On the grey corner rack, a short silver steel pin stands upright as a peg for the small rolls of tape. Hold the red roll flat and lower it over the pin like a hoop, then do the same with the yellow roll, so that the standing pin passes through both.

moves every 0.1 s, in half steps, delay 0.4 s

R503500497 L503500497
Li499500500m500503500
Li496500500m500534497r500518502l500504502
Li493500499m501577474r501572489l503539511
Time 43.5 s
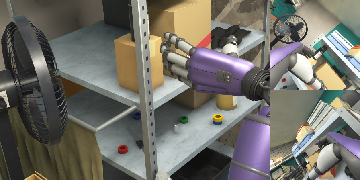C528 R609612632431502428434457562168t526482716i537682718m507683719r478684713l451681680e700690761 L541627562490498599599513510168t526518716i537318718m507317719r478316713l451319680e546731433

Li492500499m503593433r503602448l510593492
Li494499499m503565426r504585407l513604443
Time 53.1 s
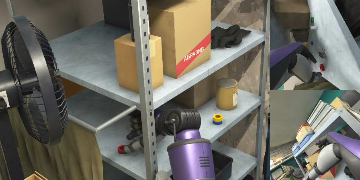C528 R608612632431502428434457562168t526482716i537682718m507683719r478684713l451681680e700690761 L476745602420558512485499401033t526459718i526376720m511424630r483430616l462431605e548772470

L479524506502500499500
L485522504
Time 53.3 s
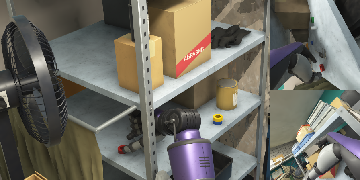C528 R608612632431502428434457562168t526482716i537682718m507683719r478684713l451681680e700690761 L476745602420558512485500401033t526459718i526376720m511424630r483430616l462431605e548772470

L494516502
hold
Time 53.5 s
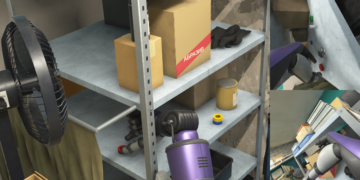C528 R608612632431502428434457562168t526482716i537682718m507683719r478684713l451681680e700690761 L473748603420559511485499401033t526459718i526376720m511424630r483430616l462431605e548772470

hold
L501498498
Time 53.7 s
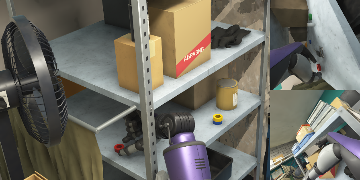C528 R608612632431502428434457562168t526482716i537682718m507683719r478684713l451681680e700690761 L471750603420559512486500401033t526459718i526376720m511424630r483430616l462431605e548773470

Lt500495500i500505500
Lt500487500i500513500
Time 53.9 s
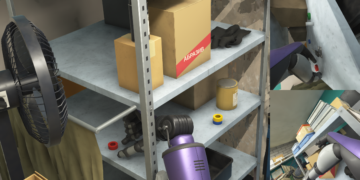C528 R608612632431502428434457562168t526482716i537682718m507683719r478684713l451681680e700690761 L470752604420559512485500401033t526459718i526376720m511424630r483430616l462431605e549774470

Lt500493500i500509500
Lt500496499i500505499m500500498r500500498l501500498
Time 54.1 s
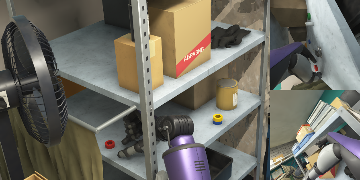C528 R609612632431502428434457562168t526482716i537682718m507683719r478684713l451681680e700690761 L470752603420559512485500401033t526459718i526376720m511424630r483430616l462431605e549774470

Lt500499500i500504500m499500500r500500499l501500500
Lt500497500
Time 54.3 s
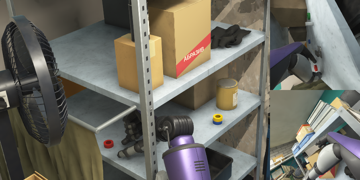C528 R608612632431502428434457562168t526482716i537682718m507683719r478684713l451681680e700690761 L470752603420559512485500401029t527457718i526379720m511424630r483430616l462431605e549774470

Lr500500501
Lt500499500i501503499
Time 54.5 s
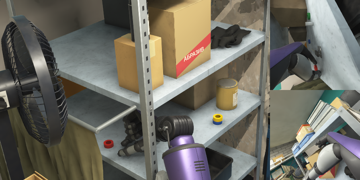C528 R608612632431502428434457562168t526482716i537682718m507683719r478684713l451681680e700690761 L470752603420559512485500401019t527450717i527386720m511424630r483430616l462431604e549774470

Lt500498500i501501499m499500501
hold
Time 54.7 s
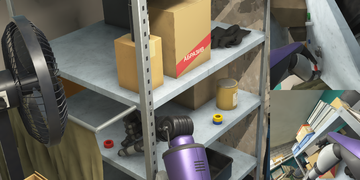C528 R608612632431502428434457562168t526482716i537682718m507683719r478684713l451681680e700690761 L470752603420559512485500401017t526450717i527388720m511424629r483430615l463432604e549774470

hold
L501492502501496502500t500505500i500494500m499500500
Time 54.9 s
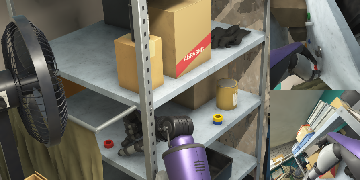C528 R608612632431502428434457562168t526482716i537682718m507683719r478684713l451681680e700690761 L470752603420559512485500401014t527448717i527390720m510424630r483430616l463432605e549774470

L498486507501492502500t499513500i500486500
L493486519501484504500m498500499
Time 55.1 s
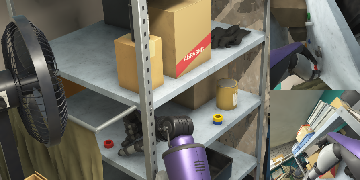C528 R608612632431502428434457562168t526482716i537682718m507683719r478684713l451681680e700690761 L470752603420559512485500401013t527447717i528391719m510424630r483430616l463432605e549774470

L487488530502476506500i500492500
L484492541500470508500e495518605
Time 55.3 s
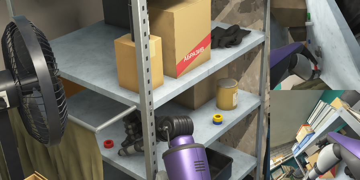C528 R608612632431502428434457562168t526482716i537682718m507683719r478684713l451681680e700690761 L470752603420559512486500401012t527446717i528391719m510424630r483430616l463432605e549774470

L484494548498468509500i501499500m499500500
L486492549498470509500
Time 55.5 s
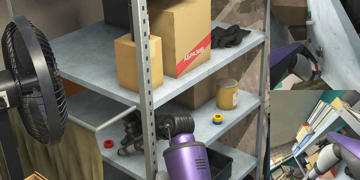C528 R609612632431502428434457562168t526482716i537682718m507683719r478684713l451681680e700690761 L469750605419558507492501400029t526457718i529379719m509424630r483430616l463432605e548775475

L489490544498474509500i501500500
L494492531498484509500i499500500
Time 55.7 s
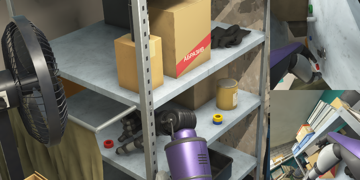C528 R608612632431502428434457562168t526482716i537682718m507683719r478684713l451681680e700690761 L466750609417556498504501400032t526459717i530378719m508424630r483430616l463432605e548776485

L498492517500492506500i499500500
L502494506m499500500
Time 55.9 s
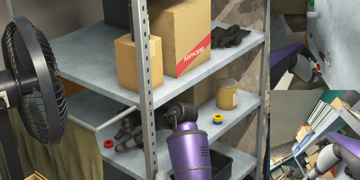C528 R608612632431502428434457562168t526482716i537682718m507683719r478684713l451681680e700690761 L464750613417555486516500401032t526459717i531377719m508424630r483430616l463432605e547776496

hold
hold
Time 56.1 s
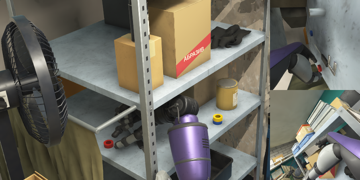C528 R608612632431502428434457562168t526482716i537682718m507683719r478684713l451681680e700690761 L463749616418553480523500403032t526459717i531377719m507424630r483430616l463432605e547776502

Li500501500
hold
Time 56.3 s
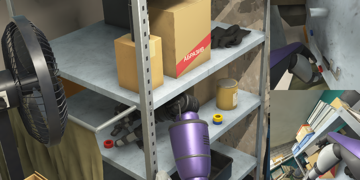C528 R608612632431502428434457562168t526482716i537682718m507683719r478684713l451681680e700690761 L463748617417552478526500403032t526459717i531377719m507424630r483430616l463432605e547776506

L502496499m499500500
hold
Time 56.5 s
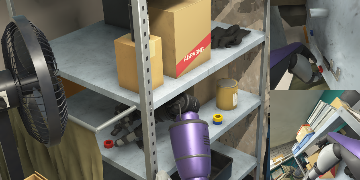C528 R608612632431502428434457562168t526482716i537682718m507683719r478684713l451681680e700690761 L463748617417552478525500403032t526459717i531377719m507424630r483430616l463432605e547776506

hold
Li503499500m497500500
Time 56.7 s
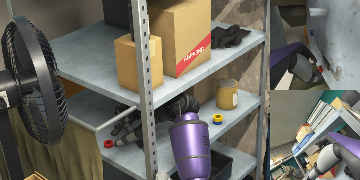C528 R608612632431502428434457562168t526482716i537682718m507683719r478684713l451681680e700690761 L462748617417551479525500403032t526459717i532377719m507424629r483430616l463432605e547776505

Lt500506501i503491502m497500506r500500501
Lt500524504i503471504m497493536r499502523l501502506
Lt500544502i505460502m498457573r497482567l501500544
Lt501548498i505457496m501408579r493430591l495460580
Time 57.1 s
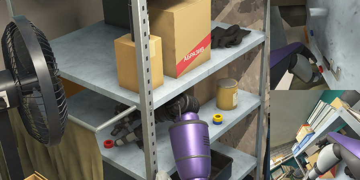C528 R608612632431502428434457562168t526482716i537682718m507683719r478684713l451681680e700690761 L462748617417551479525500403032t526459717i533377719m506424629r483430616l463432605e547776505

Lt501534495i504479497m499409553r497397569l486400568
Lt500517496i501486497m494438514r499418526l487394526
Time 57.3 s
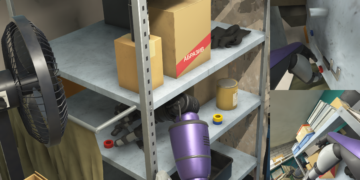C528 R608612632431502428434457562168t526482716i537682718m507683719r478684713l451681680e700690761 L462748618417551479525500403047t526468719i539362722m501426640r483431622l463432606e547776505

Lt500506498i497496499m499472500l494433493
Lm500485499r500480497l500477491
